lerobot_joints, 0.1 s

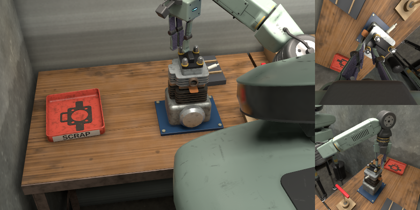R joints 43 114 -69 75 -70 115 -77, 749 -9 248, 0 0 -100, -88 -47 0, 21. Torso joints 606. Base. Camera -133 288 846, 73 -19 -66, -26 -97 -2
{"j1.pos": 42.8, "j2.pos": 113.7, "j3.pos": -68.7, "j4.pos": 75.3, "j5.pos": -70.2, "j6.pos": 115.0, "j7.pos": -76.6, "grip.pos": 17, "t1.pos": 605.7, "forward.pos": 0.0, "left.pos": 0.0, "turn_left.pos": 0.0}

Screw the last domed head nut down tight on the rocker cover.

{"j1.pos": 42.9, "j2.pos": 113.6, "j3.pos": -68.5, "j4.pos": 75.6, "j5.pos": -70.2, "j6.pos": 115.2, "j7.pos": -105.0, "grip.pos": 17, "t1.pos": 605.8, "forward.pos": 0.0, "left.pos": 0.0, "turn_left.pos": 0.0}
